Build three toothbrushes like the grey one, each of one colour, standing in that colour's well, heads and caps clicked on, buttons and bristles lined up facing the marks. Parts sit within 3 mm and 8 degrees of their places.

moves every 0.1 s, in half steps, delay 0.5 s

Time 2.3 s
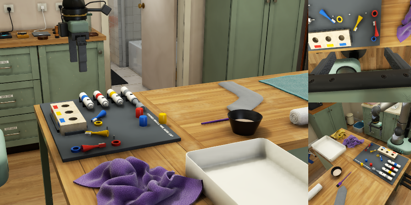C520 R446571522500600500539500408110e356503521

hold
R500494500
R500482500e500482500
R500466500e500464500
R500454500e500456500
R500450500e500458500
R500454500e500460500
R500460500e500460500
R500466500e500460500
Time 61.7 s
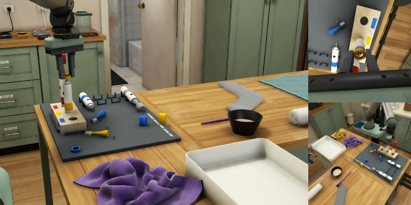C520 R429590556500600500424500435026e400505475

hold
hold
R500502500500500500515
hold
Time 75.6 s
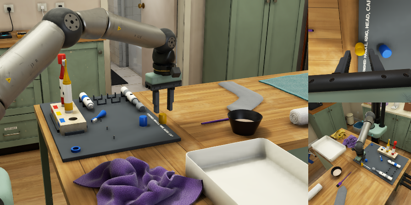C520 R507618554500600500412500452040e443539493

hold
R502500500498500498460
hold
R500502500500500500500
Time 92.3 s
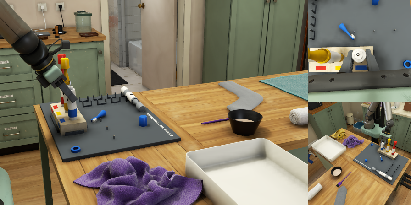C520 R436603542549584524544500410026e387497460

R484476491498496502500
R467466478495490510500
R454460459491482516500
R452468437489478519500
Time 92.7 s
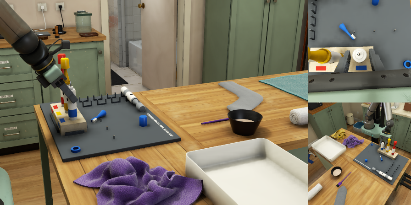C520 R436603543549584524544500410041e387497460

R458484423487476521500
R481502417485476521500
R503518414485476519497
R527532419483476519500
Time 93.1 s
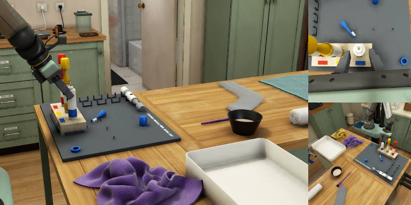C520 R432598540545586524547500412041e389494454

R544542430483476519500
R555550443481478517500
R561556453481476515500
R558562467481476515500e507518579
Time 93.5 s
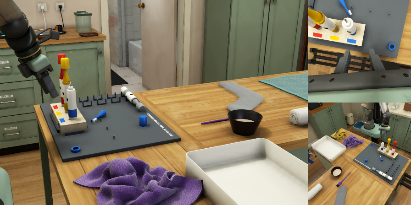C520 R425594524528593522562500422041e399488437

R550564475481478513500
R531552486487484509500
R512534493492490506500
R502516498496494502500
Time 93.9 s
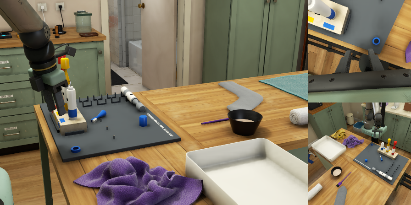C520 R433602508511598513575500434038e404487434

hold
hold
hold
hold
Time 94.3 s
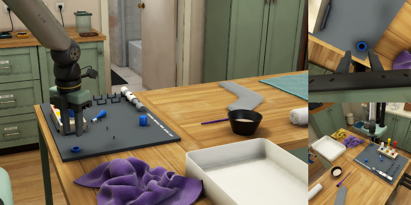C520 R444616503500600502584501446038e407492451

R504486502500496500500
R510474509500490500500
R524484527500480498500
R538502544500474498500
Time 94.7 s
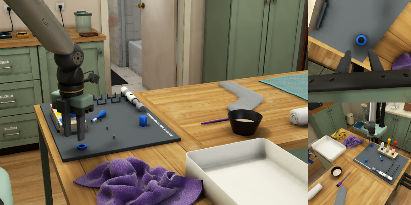C520 R444618503499600500586500449038e407493453

R534516536500478500500
R519520519500486500500
R508514508
hold
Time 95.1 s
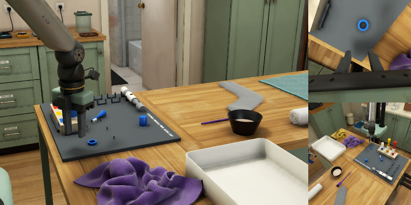C520 R445615504500600500588500452038e407492452

hold
hold
R511506511500498500500
R519512519
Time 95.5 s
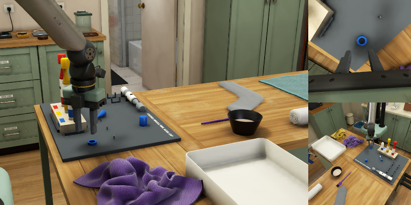C520 R451617511500600500594500466038e411496459

R515524515
R504532504
R500534500
R500532500
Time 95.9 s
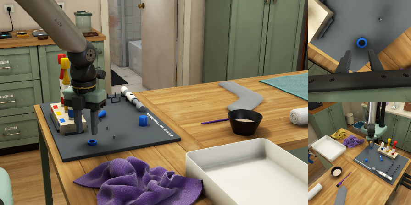C520 R452618511500600500594500467038e411496460

R500520500
hold
hold
R500500500500500500462
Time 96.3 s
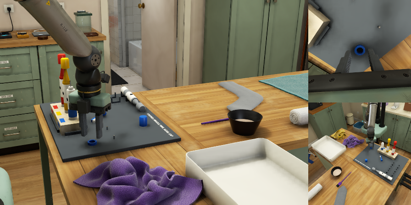C520 R454623514500600500595500467038e413499466

hold
hold
R500502500
hold
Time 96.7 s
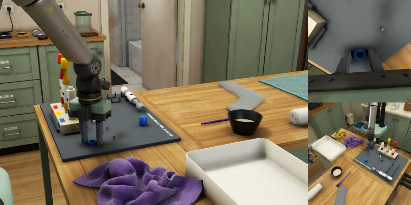C520 R454627514500600500595500467038e414501468

hold
R498486500
R498466500502500502500e487486481
R498440502
R496422508
R489412519
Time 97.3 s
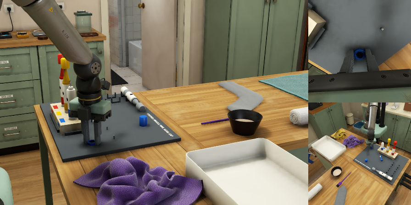C520 R454627514500600500595500467025e414501468

R478408533
R469412544
R465420554
R460430564
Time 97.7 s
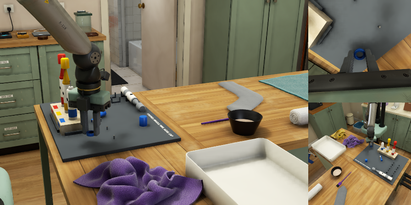C520 R454617514499600501595501467025e412498464

R454438567
R452450571
R454468569
R467498548500500500500e484516533
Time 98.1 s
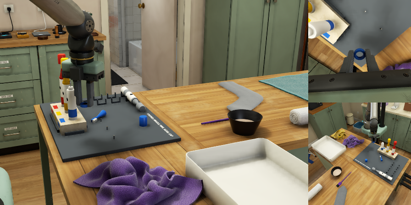C520 R448598522500600501595501467025e408494455

R485518523
R496516508
hold
hold
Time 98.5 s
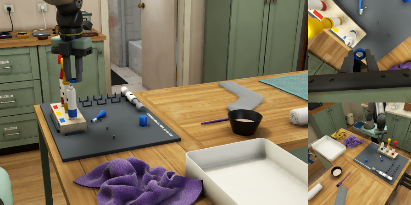C520 R438585537500600500595501467025e405495458

hold
R502516500
R502528500498500500500
R502526500
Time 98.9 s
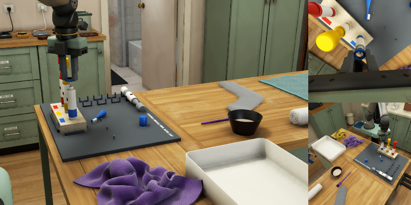C520 R435587542500600500594500467025e403497463

R500518498
R500514498
R500512500
R500508500
hold
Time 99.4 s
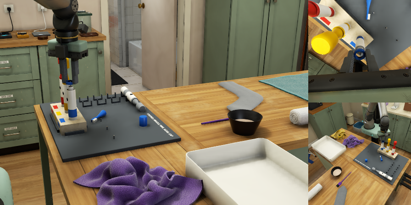C520 R435590542500600500594500467025e403498464

hold
hold
R500500500500500500516
hold
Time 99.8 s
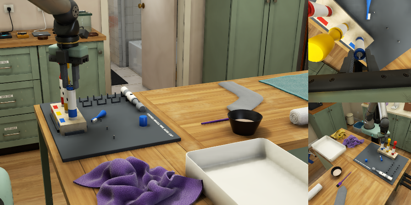C520 R435593542500600500594500467025e403499466

hold
hold
R500498500
R500486500
R506472500500502500500
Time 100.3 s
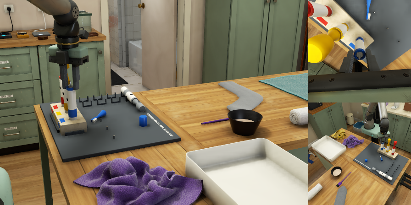C520 R435594542500600500594500467041e403499466

R528458498498504500500
R554456497494506502500
R574486510492506504500
R577524526494506504486
R560552544494506502500
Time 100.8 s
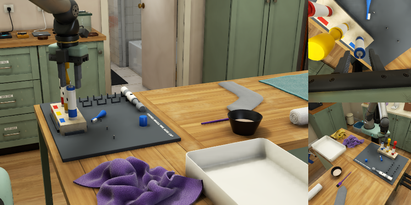C520 R435592542500600500594500467041e403498465

R535566554494506502500
R515576561494506502500e516570577
R501578560496506502500
R489578551496506502500
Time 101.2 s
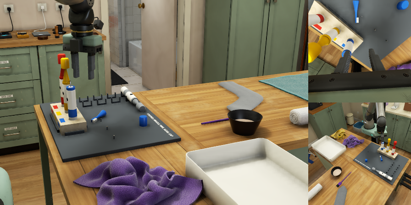C520 R448586543498600496593500463041e407500468

R488576541496506502500
R491560525498504502500
R495540512498502500500
R498518504500502500500
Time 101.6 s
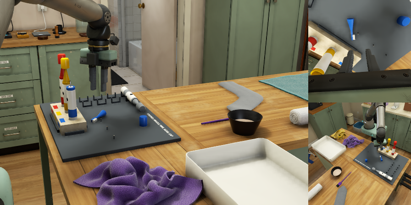C520 R454601555496599490591500459027e413514484

hold
hold
hold
R500510498
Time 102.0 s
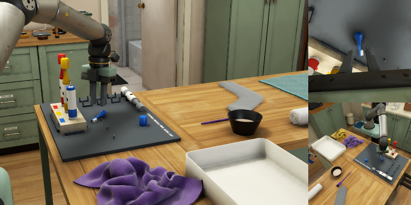C520 R452617563494599487589499455027e415528496

R502520498
R502530500
R500536500
R500532500
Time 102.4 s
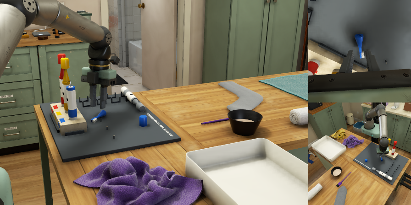C520 R452617563494599488589500455027e415528496

R500522500
R500512500
hold
hold
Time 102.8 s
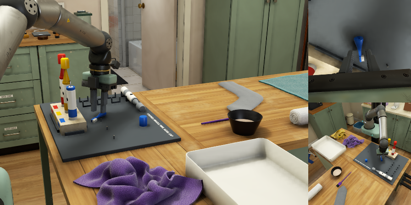C520 R452623563494599488589500455027e416529497

R500500500500500502473
hold
hold
hold
